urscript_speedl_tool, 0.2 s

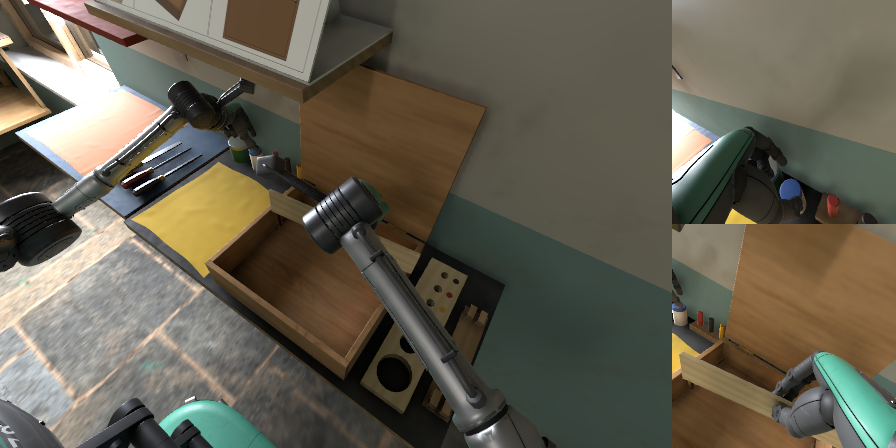R 17 418 336, -18 97 19, 50 -7 86, 2, tips 15 37 124, 23 53 126, 6 54 125, -10 43 56, -22 42 51. L -191 481 645, 37 92 14, 26 4 -96, 26, tips 15 -18 125, 15 -75 125, 6 -44 75, -10 -40 66, -21 -39 59. Base. Camera 566, 2 78 62, 100 -3 0

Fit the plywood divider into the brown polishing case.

speedl(in_tool([0.060, 0.022, 0.028, -0.08, -0.02, 0.33]), a=5) # right
rq_move(255) # right
set_thumb([0.000, 0.000, 0.000]) # right
set_index([0.000, 0.000, 0.000]) # right
set_middle([0.000, 0.000, 0.000]) # right
set_ring([0.000, 0.000, 0.000]) # right
set_little([0.000, 0.000, 0.000]) # right
speedl(in_tool([0.000, 0.000, 0.000, 0.00, 0.00, 0.00]), a=5) # left
rq_move(185) # left
set_thumb([0.000, 0.000, 0.000]) # left
set_index([0.000, 0.000, 0.000]) # left
set_middle([0.000, 0.000, 0.000]) # left
set_ring([0.000, 0.000, 0.000]) # left
set_little([0.000, 0.000, 0.000]) # left
set_base([0.000, 0.000, 0.00])
